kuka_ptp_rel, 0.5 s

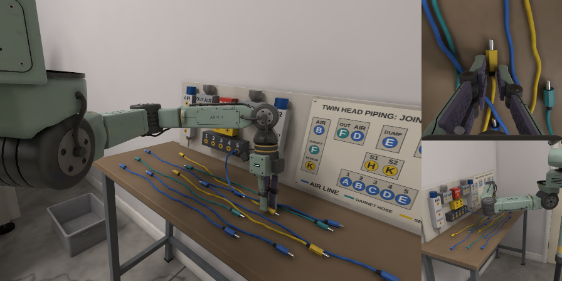R joints -37 86 83 109 -94 -89 28, 668 -186 27, -4 -19 -98, -98 18 0, 14. Torso joints 621. Base. Camera 166 -353 353, 76 58 -29, 63 -77 8

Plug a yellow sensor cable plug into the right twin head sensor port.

PTP_REL {A1 -1.95, A2 5.26, A3 -4.01, A4 2.23, A5 -1.74, A6 -0.40, A7 -26.37}
GRIP(0.0)
SET_torso({t1 -1.9})
